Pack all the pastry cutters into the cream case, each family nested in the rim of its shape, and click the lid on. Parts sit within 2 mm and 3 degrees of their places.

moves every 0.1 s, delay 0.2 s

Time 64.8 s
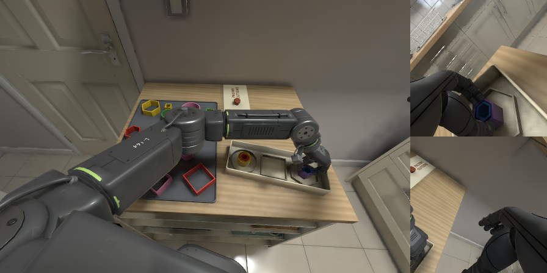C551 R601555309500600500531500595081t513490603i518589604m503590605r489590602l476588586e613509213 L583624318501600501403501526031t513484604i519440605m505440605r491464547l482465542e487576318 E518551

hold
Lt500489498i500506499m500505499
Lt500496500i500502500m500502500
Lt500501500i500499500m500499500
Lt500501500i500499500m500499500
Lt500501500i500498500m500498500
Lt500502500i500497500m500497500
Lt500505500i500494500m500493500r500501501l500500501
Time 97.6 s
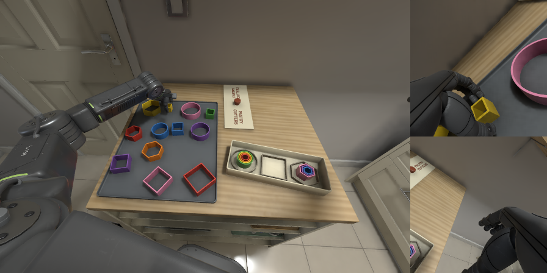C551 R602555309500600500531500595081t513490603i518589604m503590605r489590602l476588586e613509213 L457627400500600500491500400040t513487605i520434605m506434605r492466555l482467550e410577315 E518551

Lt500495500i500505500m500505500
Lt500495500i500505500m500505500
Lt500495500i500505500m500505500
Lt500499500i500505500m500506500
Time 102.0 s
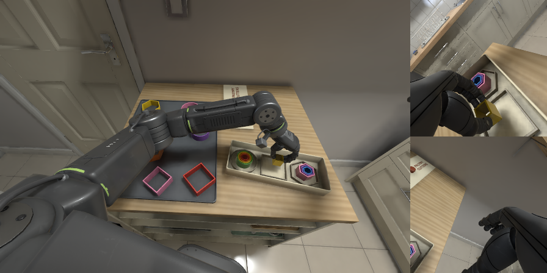C551 R602555309500600500531500595081t513490603i518589604m503590605r489590602l476588586e613509213 L559616324501600500403501525021t513478604i520444605m505444605r492465547l482465543e464584324 E518551

L498508499
L498509499
L498511500
L499512500
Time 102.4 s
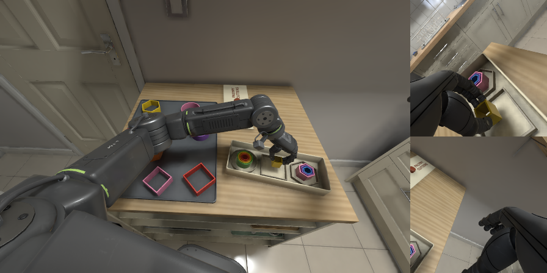C551 R602555309500600500531500595081t513490603i518589604m503590605r489590602l476588586e613509213 L559619324502600499403502525021t513478604i520444605m505444605r492465547l482465543e463586323 E518551

L499512499
L499511499
L499509499
L499506499
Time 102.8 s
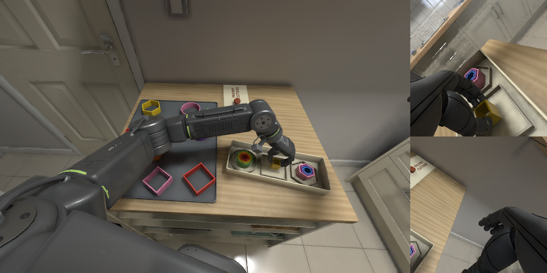C551 R602555309500600500531500595081t513490603i518589604m503590605r489590602l476588586e613509213 L559623324502600499403502525021t513478604i520444605m505444605r492465547l482465543e463588322 E518551

L499503499
hold
hold
hold
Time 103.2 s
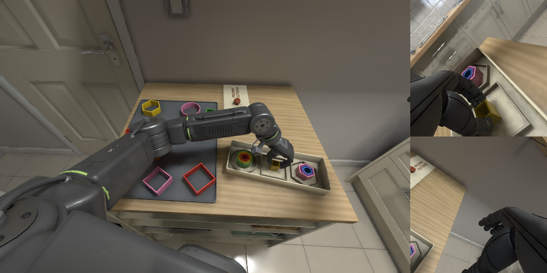C551 R601555309500600500531500595081t513490603i518589604m503590605r489590602l476588586e613509213 L559625324502600499403502525021t513478604i520444605m505444605r492465547l482465543e463588322 E518551

hold
L498500500
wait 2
Lt501490497i499506498m500505498r500499500
Lt500497499i500502499m500502499
L498500499t500501500i500499500m500499500r500501500
Lt500501500i500498500m500499500r500501500
Lt500501500i500498500m500498500
Lt500502500i500498500m500498500
Lt500505500i500495500m500494500r500500501l500500501
Lt500511500i500490500m500490500r500501503l500501503
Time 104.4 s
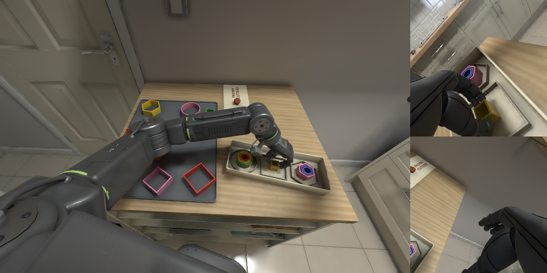C551 R602555309500600500531500595081t513490603i518589604m503590605r489590602l476588586e613509213 L558625324502600499403502525026t512480604i520441605m505442605r492465547l482465543e462588322 E518551

Lt500510500i500490500m500490500
Lt500507500i500493500r500501505l501501504
Lr500500504l500500503
Lr500500503
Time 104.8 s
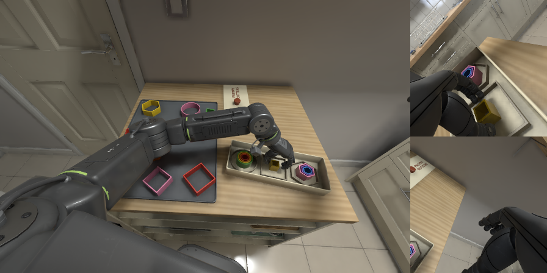C551 R602555309500600500531500595081t513490603i518589604m503590605r489590602l476588586e613509213 L558625324502600499403502525046t512490604i520431605m505431605r492466550l482466545e463588322 E518551

L499497500r500500503l500500501
L498488501r500500502l500500501
L495477505500497500500l501501502
L484473517500487500500
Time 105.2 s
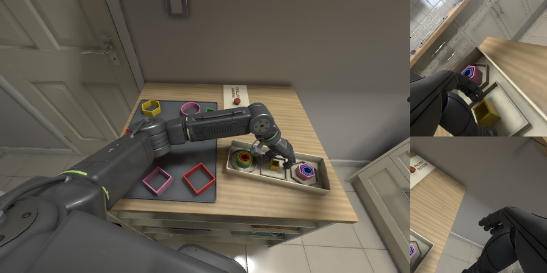C551 R602555309500600500531500595081t513490603i518589604m503590605r489590602l476588586e613509213 L558625324502600499403502525049t512492604i520430605m505430605r492467555l482466548e463588322 E518551

L472475532500476500500
L462481544500467500500
L456486551500462500500
L454491554500460501500
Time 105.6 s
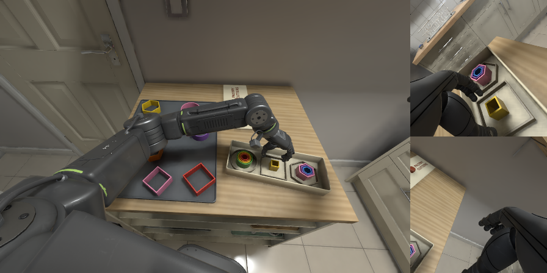C551 R601555309499600500531500595081t513490603i518589604m503590605r489590602l476588586e613509213 L553617330502600499400502509050t512492604i520430605m505430605r492466555l482467550e455585325 E518551

L454494555500459501500e465492502
L454496556500459501500
L453497556501459501500
L453498556501459501500
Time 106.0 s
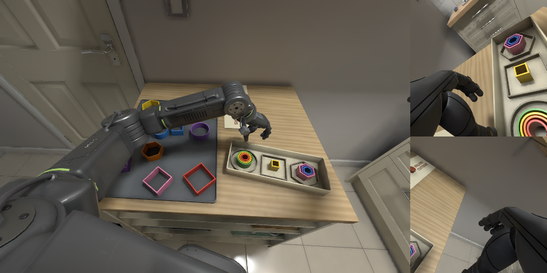C551 R602555309500600500531500595081t513490603i518589604m503590605r489590602l476588586e613509213 L539614348501600500407501464050t512492604i520430605m505430605r492466555l482467550e443583325 E518551

L453500556501459501500
L453502556500459501500
L454504555500459501500e492489502
L456506553500461500500e496488504
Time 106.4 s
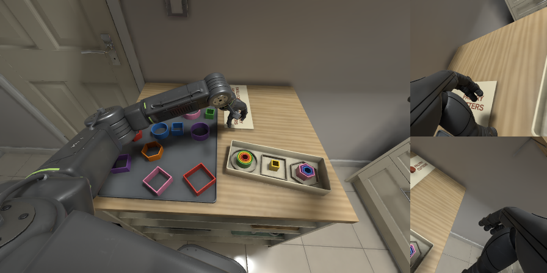C551 R602554309500600500531500595081t513490603i518589604m503590605r489590602l476588586e613509213 L524613367500600500432500426050t512492604i520430605m505430605r492466555l482467550e437582325 E518551

L459508549501464500500e500487505
L466511540501470501500e503488505
L474512530501478501500e505492504
L484509517500486501500
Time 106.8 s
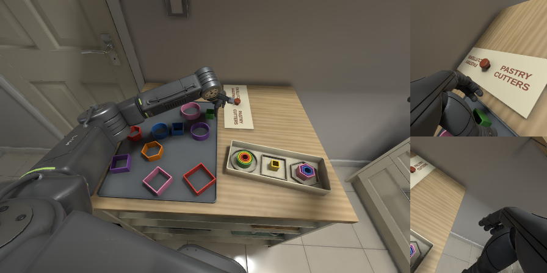C551 R602555309500600500531500595081t513490603i518589604m503590605r489590602l476588586e613509213 L510616384501600500470500405050t512492604i520430605m505430605r492466555l482467550e435578326 E518551

L492505508
hold
hold
hold
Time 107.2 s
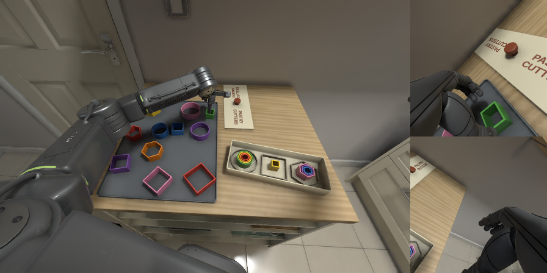C551 R602554309500600500531500595081t513490603i518589604m503590605r489590602l476588586e613509213 L505618390500600499486499401050t512492604i520430605m505430605r492466555l482467550e436577326 E518551

hold
hold
L500499499
hold
L500499499
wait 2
L499506498500501500500
L499512498
L498518498
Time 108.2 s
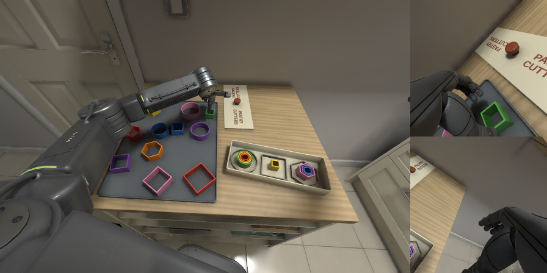C551 R602554309500600500531500595081t513490603i518589604m503590605r489590602l476588586e613509213 L505619390500600500486500401050t512492604i520430605m505430605r492466555l482467550e437577326 E518551

L499520498
L499518498
L499514499
hold
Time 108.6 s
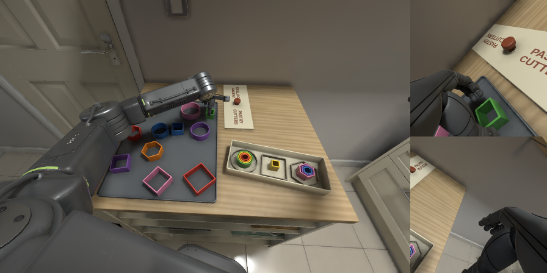C551 R602554309500600500531500595081t513490603i518589604m503590605r489590602l476588586e613509213 L505624390499600499485499401050t512492604i520430605m505430605r492466555l482467550e437580325 E518551

hold
hold
hold
Lt500497500i500503500m500503500
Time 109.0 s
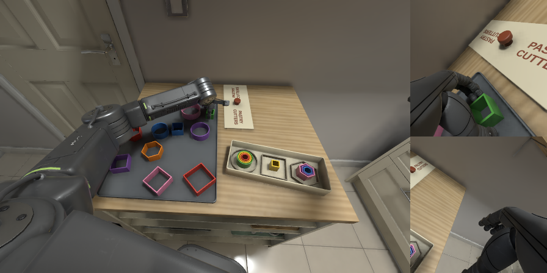C551 R602554309500600500531500595081t513490603i518589604m503590605r489590602l476588586e613509213 L505627390500600500485499401050t512492604i520430605m505430605r492466555l482467550e437581325 E518551

Lt500494500i500505500m500505500
Li500505500m500505500
Lt500495500i500505500m500505500
Lt500496500i500505500m500505500
Lt500496500i500505500m500505500
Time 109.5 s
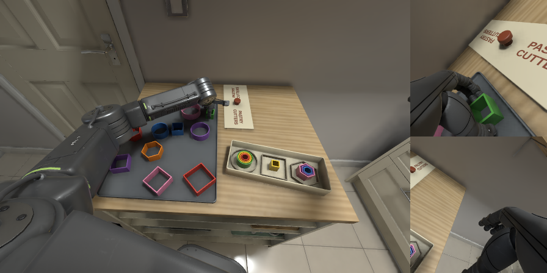C551 R602554309500600500531500595081t513490603i518589604m503590605r489590602l476588586e613509213 L505627390500600499485499401038t512486604i520435605m505435605r492466555l482467550e437581325 E518551

Lt500496500i500505500m500505500
Lt501500500i500501500m500501500
Lt501494499i500502499m500502499
Lt501488498i499504499m500504498r500500498l500500498
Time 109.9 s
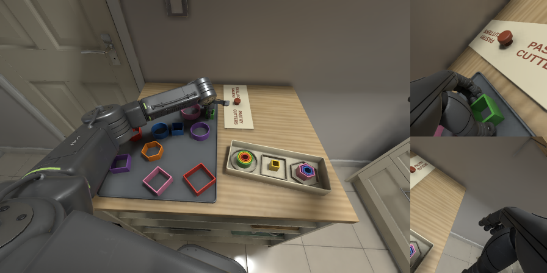C551 R602554309500600500531500595081t513490603i518589604m503590605r489590602l476588586e613509213 L505627390500600500485499401034t512485605i520439606m505439606r492466555l482467550e437581325 E518551

L499498499t501485497i499506499m500506498
L499487499t500487497r500500497l501500498
L501474497501502500500t500487497i499507499m499507498l501500498
L510465487501509500500r500500498
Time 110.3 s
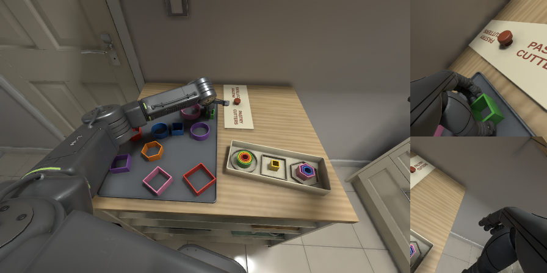C551 R602554309500600500531500595081t513490603i518589604m503590605r489590602l476588586e613509213 L504626390500600499485499401032t513483604i520439605m506439605r492467553l482467548e437580325 E518551

L521462474500519500500r500500498l500500498
L532469459500529500500e495488503
L540478449500536500500m500507498r500500498l500500498e498491502
L544486444500540499500
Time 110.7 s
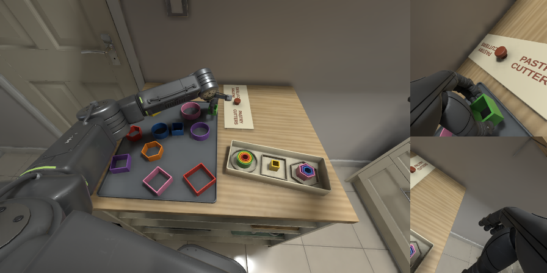C551 R602554309500600500531500595081t513490603i518589604m503590605r489590602l476588586e613509213 L510615383499600500469500405032t512483604i519439605m505439605r492467551l482467546e435576326 E518551

L546491441499542500500r500499498l500499498
L547494441499543499500
L548496440499543500500
L548498440499543499500
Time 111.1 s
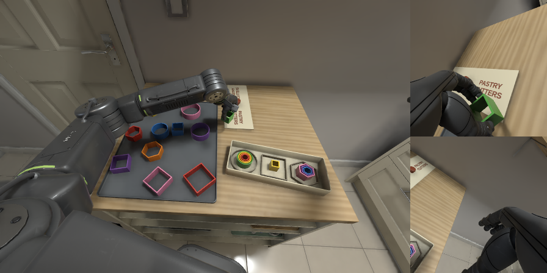C551 R602555309500600500531500595081t513490603i518589604m503590605r489590602l476588586e613509213 L527612363499600501426500433032t512483604i519439605m505439605r492466549l482466543e437576327 E518551

L548499440499543499500r499499499l500499499
L548501440499543499500
L547502441500542499500e539500502
L545504443500540499500e542501500
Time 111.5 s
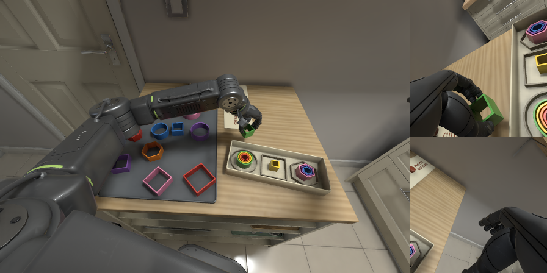C551 R602555309500600500531500595081t513490603i518589604m503590605r489590602l476588586e613509213 L543612344499600500403500475032t512483604i519439605m505439605r491465548l482465543e445577327 E518551

L541506448500537499500r500499499
L534509457499531500500
L525511467499524500500
L514508480
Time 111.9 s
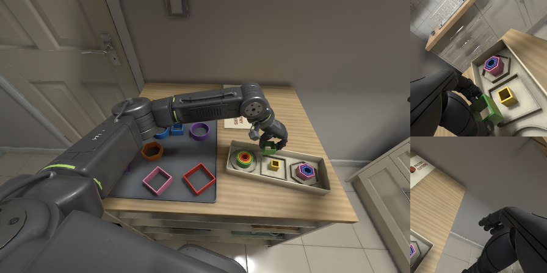C551 R602555309500600500531500595081t513490603i518589604m503590605r489590602l476588586e613509213 L555613329500600501401500512031t512483604i519439605m505439605r491464547l482465542e458577327 E518551

L506504490500507499500
hold
hold
hold
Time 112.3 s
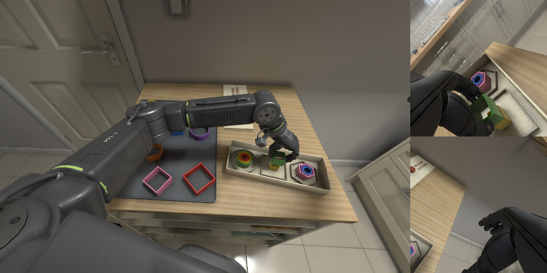C551 R601555309500600500531500595081t513490603i518589604m503590605r489590602l476588586e613509213 L559616324500600500403500524031t512483604i519439605m505439605r491464547l482465542e463579326 E518551

hold
L499502499499500500500
L498505498498500501500
L498507498
L498508499
L499510499
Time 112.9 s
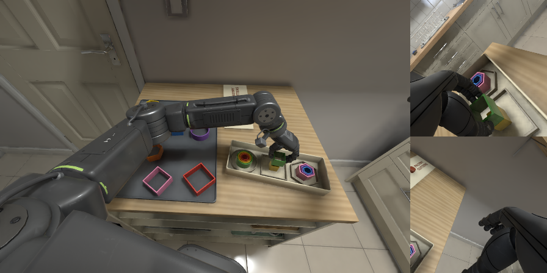C551 R601555309500600500531500595081t513490603i518589604m503590605r489590602l476588586e613509213 L559617324500600499403500525031t512483604i519439605m505439605r491464547l482465542e463579326 E518551

L499511499
L499513499
L499515499t499487498
L499515499
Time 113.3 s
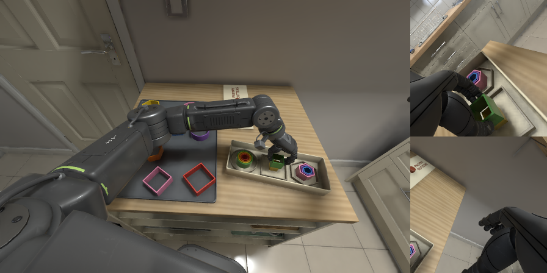C551 R602555309500600500531500595081t513490603i518589604m503590605r489590602l476588586e613509213 L559620324499600498403500524031t512483604i519439605m505439605r491464547l482465542e463581325 E518551

L499514499
L499511499
L499507499
Lt502486497
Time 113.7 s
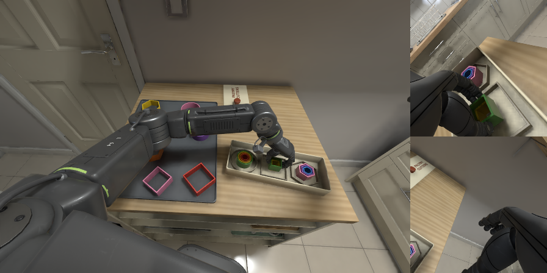C551 R602555309500600500531500595081t513490603i518589604m503590605r489590602l476588586e613509213 L559625324499600498403499525032t511483604i519440605m505439605r491464547l482465542e463584324 E518551

hold
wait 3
L499499500
L499498499500499500500
L499498499500497500500
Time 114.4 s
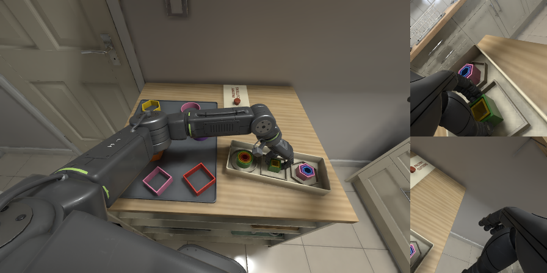C551 R602555309500600500531500595081t513490603i518589604m503590605r489590602l476588586e613509213 L559626324499600498403500525031t511483604i519440605m505439605r491464547l482465542e463584324 E518551

L499499499
L498500499
L498501499
hold
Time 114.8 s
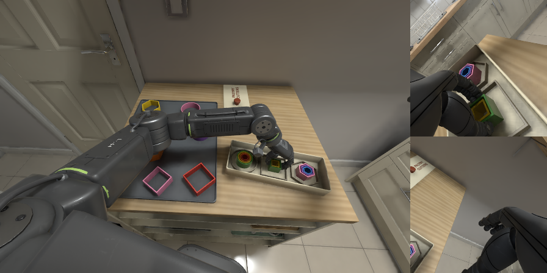C551 R602555309500600500531500595081t513490603i518589604m503590605r489590602l476588586e613509213 L559626324499600498403499522031t511483604i519440605m505439605r491464547l482465542e463584324 E518551

Lt503487497
hold
hold
Lt501493499i500503499m500503499
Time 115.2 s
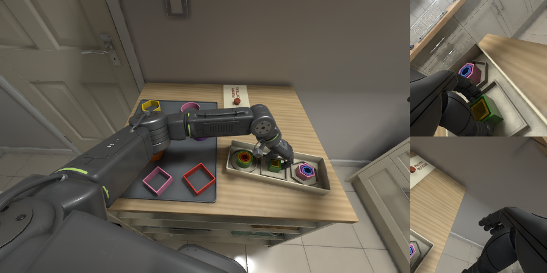C551 R602555309500600500531500595081t513490603i518589604m503590605r489590602l476588586e613509213 L559626324499600498402499522031t512483604i519440605m505439605r491464547l482465542e463584324 E518551

L499500499t499500500i500500501m500499500
Lt499501500i500499500
Lt499501500i500499500m500498500
Lt500502500i500498499m500498500
Lt500502500i500497500m500497500
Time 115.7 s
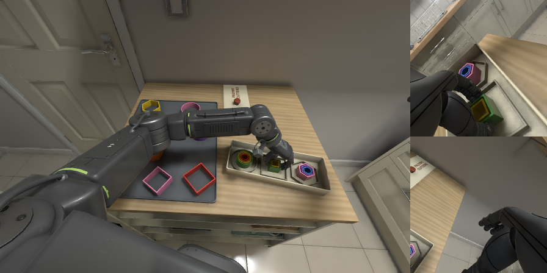C551 R602555309500600500531500595081t513490603i518589604m503590605r489590602l476588586e613509213 L559627323499600498402499522035t511485604i520438606m505438605r491464547l482465542e463584324 E518551

Lt501507500i500492500m500493500r500500502l500501502
Lt501506500r500501503l500502504
Lr500502506l500501503
Lm500498500l501501505
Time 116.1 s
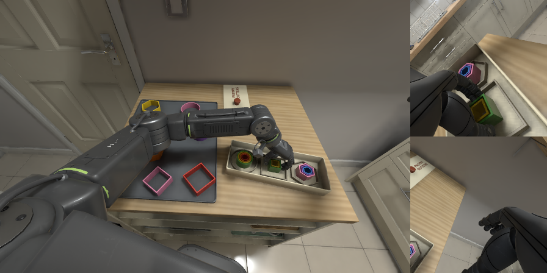C551 R602555309500600500531500595081t513490603i518589604m503590605r489590602l476588586e613509213 L559627323499600498402499522047t512491604i520431605m505431605r491465549l482466544e463584324 E518551

Lr500500503
Lr500500502
L499493499r500500502
L499481499l500500501
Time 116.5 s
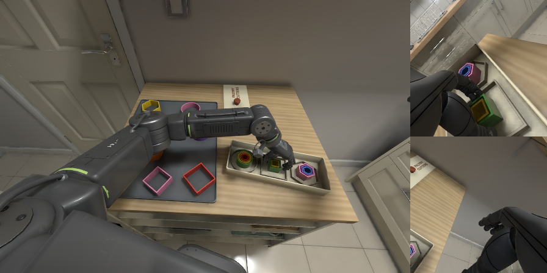C551 R602555309500600500531500595081t513490603i518589604m503590605r489590602l476588586e613509213 L559627323499600498402499522050t512492604i520430605m505430605r492466554l482467549e463584324 E518551

L490472504500494500500
L474469512500485500500
L456474521500474500500
L442480528500466500500e440489506
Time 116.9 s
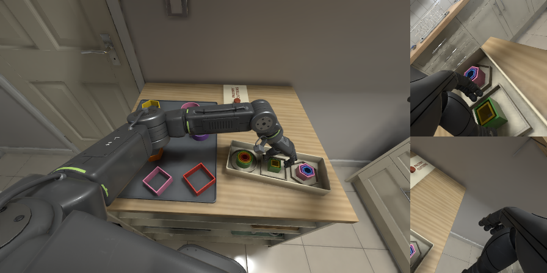C551 R602555309499600500531500595081t513490603i518589604m503590605r489590602l476588586e613509213 L556620325499600498401499516050t512492604i520430605m505429605r492466555l482467550e460581325 E518551

L435487531501462500500
L433491532501460500500
L433494532500459500500
L433496532500459500500
